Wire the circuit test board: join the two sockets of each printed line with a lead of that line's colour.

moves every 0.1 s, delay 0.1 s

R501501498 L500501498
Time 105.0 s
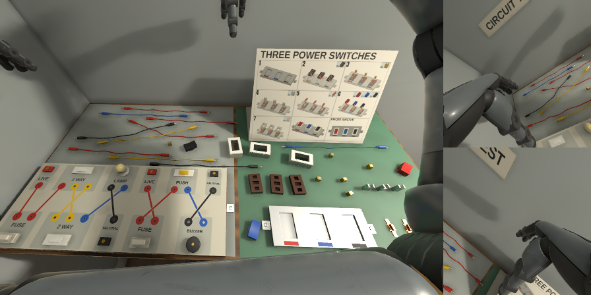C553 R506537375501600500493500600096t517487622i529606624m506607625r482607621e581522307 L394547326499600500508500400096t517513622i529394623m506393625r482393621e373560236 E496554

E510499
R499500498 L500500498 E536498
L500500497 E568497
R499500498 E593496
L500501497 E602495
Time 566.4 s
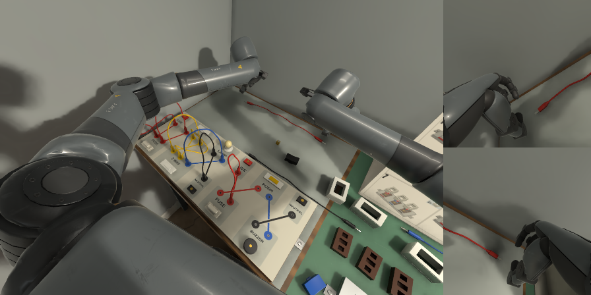C552 R597608354511598485586498552015t517524608i526567609m506544575r487540567e604564261 L527610417485598511449502414015t517475608i526432609m506456575r487459567e447563334 E528552

Rt500499500i500499500m500499500 Lt500500499i500502500
Rt500503500m500500501 Lt500497500
Rm500501500 Lt500496500
Ri500498499
Rt499500500i500500501 L500501498501499501500t499500500
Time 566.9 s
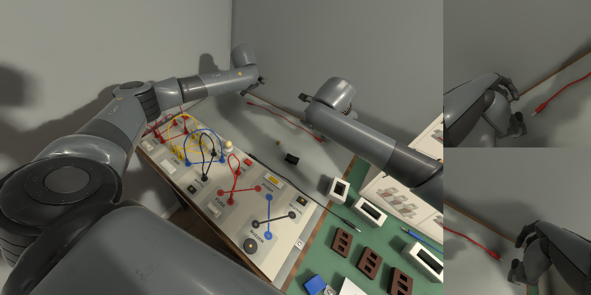C552 R597611354513598486585496552012t518526607i526565609m506544575r487540567e604565260 L527613418486598513449504414014t517475608i526435609m506456575r487459567e447565334 E528552

Rt500502499i500498499 L502504496504496506500t500499500i500501500
R500500498t501510497i499491496m500500497r500500498 L505507494507494510500t500496499i499505498m500500498r500500499
Rt500502500i500501500m500499500r500500501 L507509493509494511500t500499500i500500499m500501500r500501500
Rm500500501r500500501 L507510493509494511500t500499500i500498500
Rr500500501 L506512493509493511500m500500501r500500501
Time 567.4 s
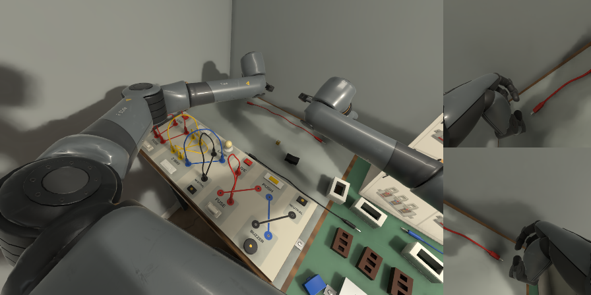C552 R598611354513598486585496552003t518532606i525559606m506544573r487540566e604565260 L529615417473594520454506411009t517472607i525438608m506456574r487460566e452566334 E528552

L506513493509493511500t500499500i500499501e535505497
L505513493508494511500
L504512495508494511500
L503512495508493511500
L502510496508494510500
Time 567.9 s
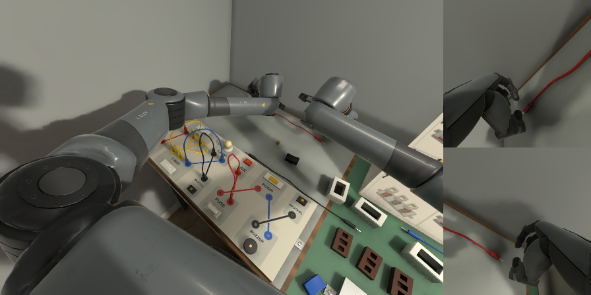C552 R598610354513598486585496552009t517529607i526565609m506544575r487540567e604565260 L532621414451582529464512407010t517472608i526435609m506456575r487460567e465569333 E528552

L500510497
L498511497
L497510498500500500500
L498507498
L499504497
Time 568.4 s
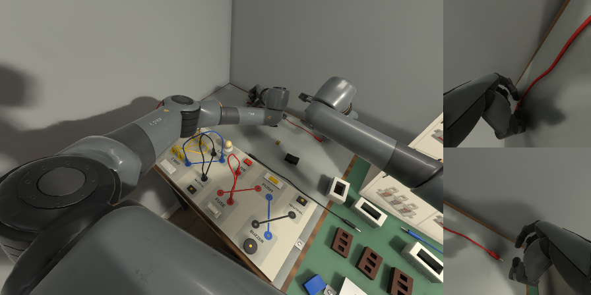C552 R598610354513598486585496552009t517529607i526565609m506544575r487540567e604565260 L532626414443575532468515407010t517472608i526435609m506456575r487460567e473572330 E528552

hold
hold
L499502498t501497500i500504500
L499501498t500496500i499505500
hold
Lt500498500i500505500
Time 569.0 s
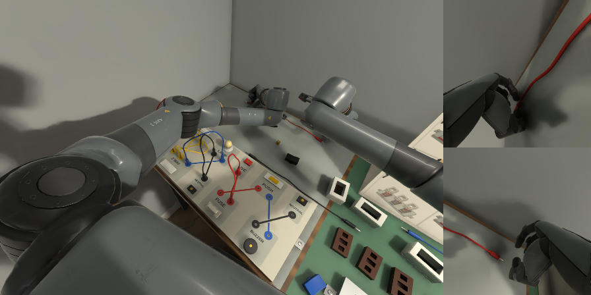C552 R598610354513598486585496552009t517529607i526565609m506544575r487540567e604565260 L532626414443575533468516407006t517469607i525437609m506456575r487460567e473572330 E528552

Li499505500
Lt500498500i499505500
Lt500497500i499505500
Lt500497500i500505500
Lt500501500i500501500
